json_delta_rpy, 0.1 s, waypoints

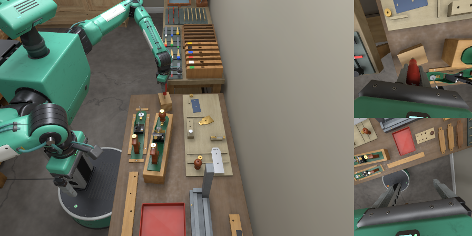R 377 -438 523, 0 0 -100, 0 -100 0, 110. L 472 335 155, -2 1 -100, -17 -98 0, 27. Base. Camera 687 -718 1116, -9 65 -76, 99 12 -1

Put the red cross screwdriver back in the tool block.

{"right": {"position": {"x": -0.2, "y": -0.8, "z": 0.0}, "rotation": {"roll": 0.0, "pitch": -0.1, "yaw": 0.0}}, "left": {"position": {"x": 0.0, "y": 0.0, "z": -10.0}, "rotation": {"roll": -0.6, "pitch": -0.5, "yaw": -0.1}, "grip": 0.00}, "base": {"forward": 0.1, "left": -0.1, "turn_left": 0.0}}
